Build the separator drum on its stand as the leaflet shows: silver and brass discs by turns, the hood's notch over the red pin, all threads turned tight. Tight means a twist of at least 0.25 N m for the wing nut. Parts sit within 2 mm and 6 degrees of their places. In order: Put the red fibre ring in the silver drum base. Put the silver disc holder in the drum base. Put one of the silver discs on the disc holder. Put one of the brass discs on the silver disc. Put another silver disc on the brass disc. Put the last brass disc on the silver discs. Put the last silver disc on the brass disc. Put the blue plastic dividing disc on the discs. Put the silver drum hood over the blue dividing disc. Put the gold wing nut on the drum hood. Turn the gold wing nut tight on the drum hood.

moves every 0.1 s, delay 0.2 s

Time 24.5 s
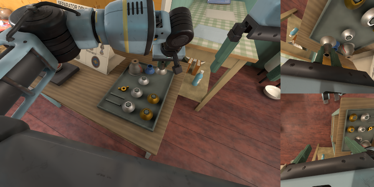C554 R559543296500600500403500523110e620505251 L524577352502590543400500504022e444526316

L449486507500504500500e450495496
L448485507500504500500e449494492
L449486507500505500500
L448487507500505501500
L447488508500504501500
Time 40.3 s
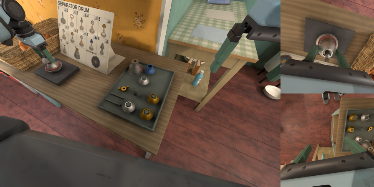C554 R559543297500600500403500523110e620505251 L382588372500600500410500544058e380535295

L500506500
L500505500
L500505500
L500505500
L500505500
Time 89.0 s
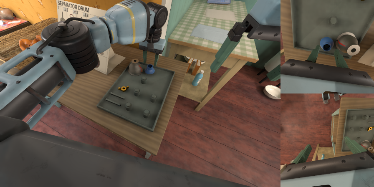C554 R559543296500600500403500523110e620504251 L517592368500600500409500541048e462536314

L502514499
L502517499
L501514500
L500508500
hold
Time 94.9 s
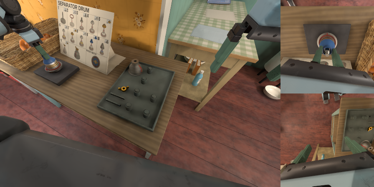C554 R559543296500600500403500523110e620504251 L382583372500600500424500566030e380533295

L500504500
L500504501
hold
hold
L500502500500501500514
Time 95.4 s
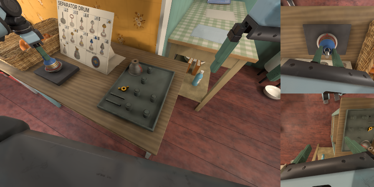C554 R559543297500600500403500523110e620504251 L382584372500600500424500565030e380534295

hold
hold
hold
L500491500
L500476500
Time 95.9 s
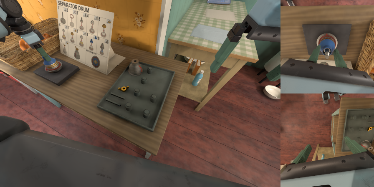C554 R559543296500600500403500523110e620504251 L382585372500600500425500566044e380534295

L508465499500497500500
L522465498500491500500
L535475497500486501503
L544488496500483500500e503493501
L548497495500481500500e504495503
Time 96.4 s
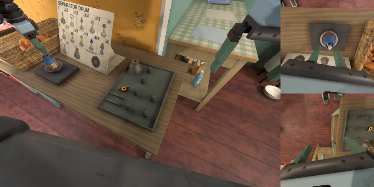C554 R559543297500600500403500523110e620504251 L388571371500600500420500559046e382529296

L549500495500480500500e507499507
L550501496500480499500e510499509
L550501496500480499500e512498510
L550500495500480500503e515497512
L550500495500480499500e516497512
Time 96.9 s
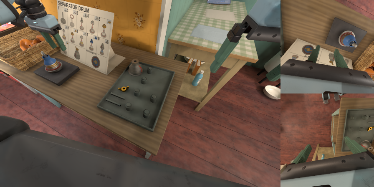C554 R559543296500600500403500523110e620505251 L414569368500600500404499528047e386528299

L550500495500480499500e518496512
L550500496500480499500
L550500495500480500500
L550500495500480500500
L550501495500480500503
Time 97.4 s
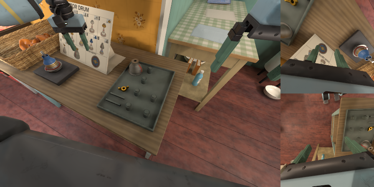C554 R559542296500600500403500523110e620504251 L441569365500600500400500491050e396525306

L550502497500480499500e529496513
L549504499500481499500e532497513
L549507502500481499500e536499513
L548513506500480500500e541502513
L547514511501480500500
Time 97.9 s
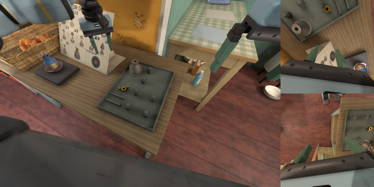C554 R559543297500600501403500523110e620504251 L465570364500600500409500459053e409525312

L547519514501480500503
L547522516501481500500
L538522514501485500500
L524522508501490499500
L510516504501495499500
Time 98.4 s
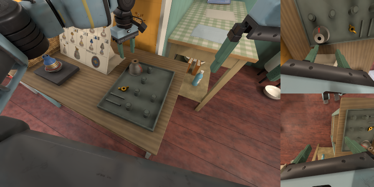C554 R559543296500600500403500523110e620504251 L493580370499600500432499427056e439530317

L503508502
L500502501500500500500
hold
hold
hold
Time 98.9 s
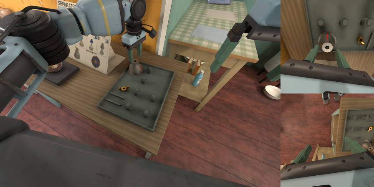C554 R559543296500600500403500523110e620504251 L497586371500600500437500422056e443532317

L500500500
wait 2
L500508500
L500515500
L500518500
L500514501
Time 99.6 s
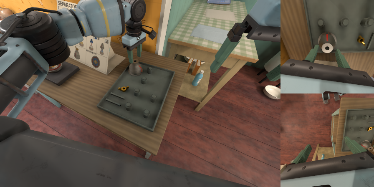C554 R559543296500600500403500523110e620504251 L497589371500600500437500423056e442534317

L499509500e499502500
L500503500e500498500
hold
L500500500500500500474
hold
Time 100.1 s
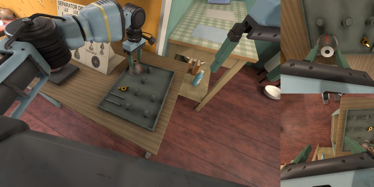C554 R559543296500600500403500523110e620504251 L497593371500600500437500422056e442535317

hold
hold
hold
hold
L500484500
L498468498500501500500
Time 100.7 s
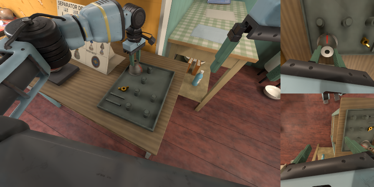C554 R559543296500600500403500523110e620504251 L497593371500600500437500422038e442535317

L491456491500505500500
L480456482500510500500
L472458476500513500500e458475494
L467462473499515500500
L463465474499517500500
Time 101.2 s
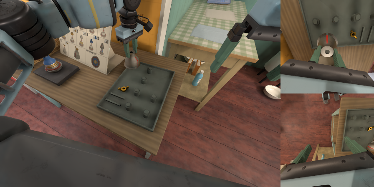C554 R559543296500600500403500523110e620504251 L490573365500600501428500431038e430525316

L460468478499519500500
L456475484499520500500
L453481491499520500500
L451488498500519500500e465499486
L450493504500519500500e468499485
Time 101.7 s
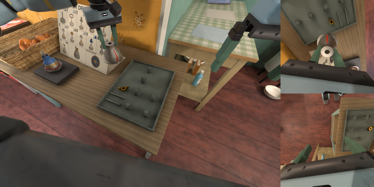C554 R559542296500600500403500523110e620504251 L467558355500600500408500460038e408519310

L448497507500520501500
L448499509500520501500
L448499511500519500500
L448499511499519500500
L449500510500520501500
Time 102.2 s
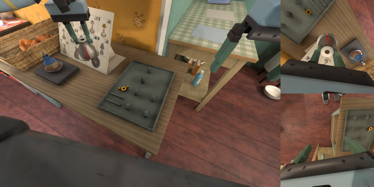C554 R559543296500600500403500523110e620504251 L440557359500600500400500495038e392522302

L449500510500520501500e484500487
L449499510500519500500
L449498510500519500500
L449500510500520501500
L448500510500520501500
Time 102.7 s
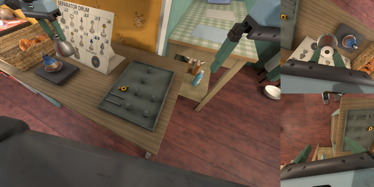C554 R559543296500600500403500523110e620504251 L413557365501600500405501531038e385524297

L449499510500520500500
L451501510501519500500
L458513509501516501500
L469526506500512501500e498508499
L484534504500507501500e496510499
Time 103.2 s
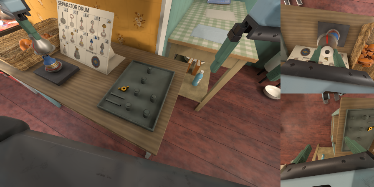C554 R559543296500600501403500523110e620504251 L386559371501600500421500561038e384525297

L495536502e493512495
L500529500
L501519500
L501512499
L500504500
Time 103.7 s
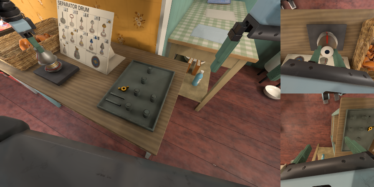C554 R559543296500600501403500523110e620504251 L382575372500600500425500566038e381531295

hold
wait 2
L500500499
L500502499500501500500
L500504499
L501505500
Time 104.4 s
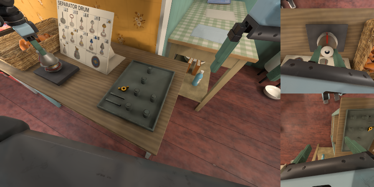C554 R559543296500600500403500523110e620504251 L382576372500600500425500566038e381531295

L501505500
L500505500
L500505500
L500505500
L500503500
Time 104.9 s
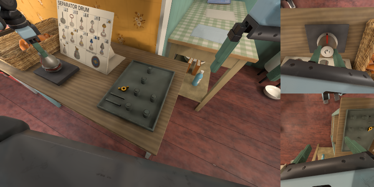C554 R559543296500600500403500523110e620504251 L382580371500600500425500566038e380533295

L500501499
L501500499
L501499501
L500499501
L499499500
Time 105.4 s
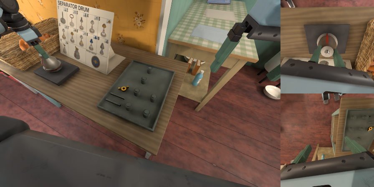C554 R559543296500600500403500523110e620504251 L382581371500600501425500566038e380533295

L499501499
L500503499
L501503500
hold
hold
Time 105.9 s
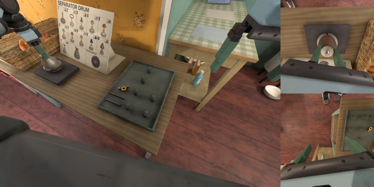C554 R559543296500600500403500523110e620504251 L382582371500600501425500566038e380534295

L500502500500500500514
hold
hold
hold
L500491500
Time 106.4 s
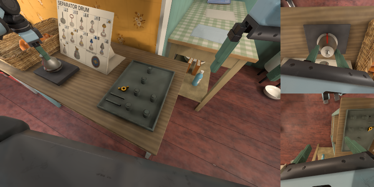C554 R559543296500600500403500523110e620504251 L382583372500600500425500566052e380534295

L500476500
L510469497500502500500
L527474491500505500500
L540486486500507500497e494494494
L548498484500508500500e494498494
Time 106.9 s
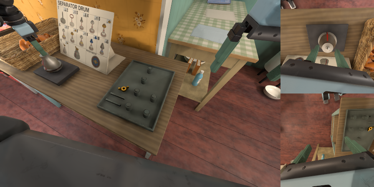C554 R559543296500600500403500523110e620504251 L385573371500600501427500568052e380530294

L552505482499509500500e497501497
L552507482499510499500e500501500
L553507482499510499500
L554507482500509499500
L554507482500509499496
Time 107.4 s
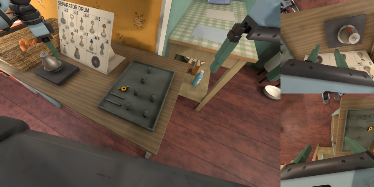C554 R559543296500600500403500523110e620505251 L411573361500600501439499579049e379530293

L553507482499510499500
L553507483499510500500e515499515
L553507483500509500500e518498516
L553507482500509499500e520498517
L552507482500509499500e523499517
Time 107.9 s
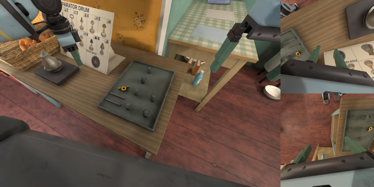C554 R559543297500600500403500523110e620505251 L440577351500600500453499589045e386531299

L552506482500510500496e527498518
L553507482500510500500e531499519
L551510483500509499496e530501517
L546515484499508499500
L536521487499506500500
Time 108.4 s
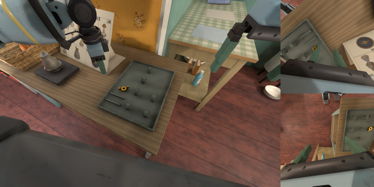C554 R559543296500600500403500523110e620504251 L468580341500600501470499595040e400530309

L524527492500505500500
L513530496
L506526498
L502518499
L500508500
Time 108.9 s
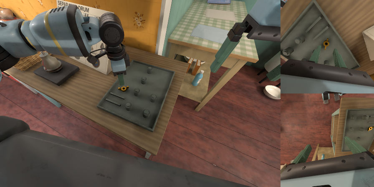C554 R559543296500600500403500523110e620504251 L482593336500600500478500598040e409536313

hold
hold
L500500500
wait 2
L500511499e500502500
L500521498e500506500
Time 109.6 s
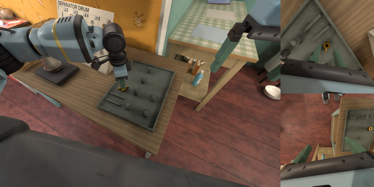C554 R559543296500600500403500523110e620504251 L482596336500600500478500598040e409537313

L500524498
L500520500
L500512500
hold
hold
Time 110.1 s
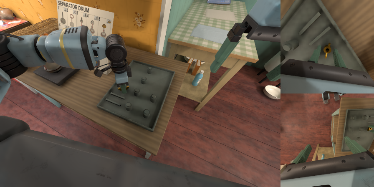C554 R559543296500600500403500523110e620504251 L482606335500600500478500598040e410542313

L500500500500500500477
hold
hold
hold
hold
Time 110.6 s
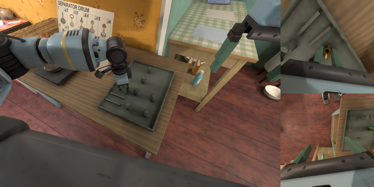C554 R559543296500600500403500523110e620504251 L482606335500600500478500598025e409542313

hold
L500485500500500500490
L500468500
L497455502
L492451503500499500500e492476496
L479456507500496500500e484477492
L465465512500493500500
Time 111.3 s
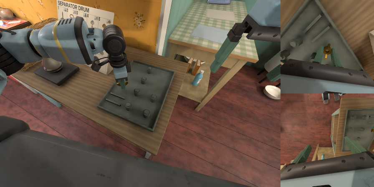C554 R559543296500600500403500523110e620504251 L481592336500600500478500598025e408534312

L455478516499492500500
L450487517499491500500
L448492518500491500500
L448492518501491500500e473499483
L448493518500490501500e476497481
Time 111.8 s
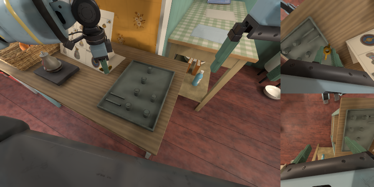C554 R559543296500600500403500523110e620504251 L460578343501600500465500594025e392530304

L449493518500491501500e480498484
L448493518500491501500e482501485
L448492518500490500500e485500487
L448492518500490500500e488500489
L448492518500491501500e491499491
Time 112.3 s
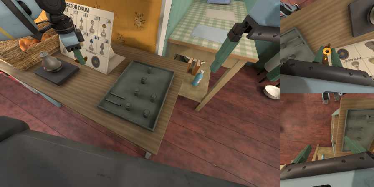C554 R559543296500600500403500523110e620504251 L433574353500600500450500586025e382530296

L448492518500491501500e493500492
L449492518501491501500e496499496
L449493517501491500500e498498498
L449494518500491500500e503496502
L449496518500490501500e507495506
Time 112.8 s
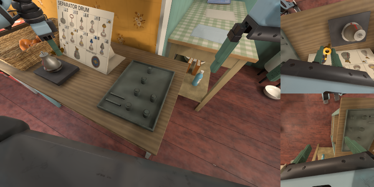C554 R559543297500600501403500523110e620504251 L405570363500600500435500576025e378530293

L453499517501491501500
L468507512501494501500
L484514506
L495511502500499501500
L498504501
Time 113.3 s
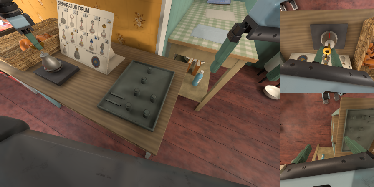C554 R559543297500600500403500523110e620505251 L383571371500600500425500566025e382530296

hold
hold
L501500500
hold
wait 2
L501502500
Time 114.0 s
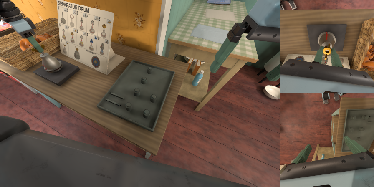C554 R559543297500600500403500523110e620505251 L382573372500600500425500566025e382530296

L502504500
L501504500
L500504500
L500505499
L500506500
L500505500
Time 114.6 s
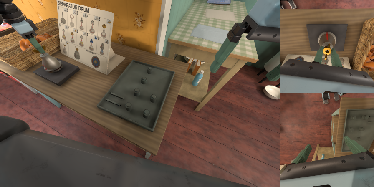C554 R559543297500600500403500523110e620505251 L382575372500600500425500566025e381531296

L501504500
hold
hold
hold
L500502500500523500500
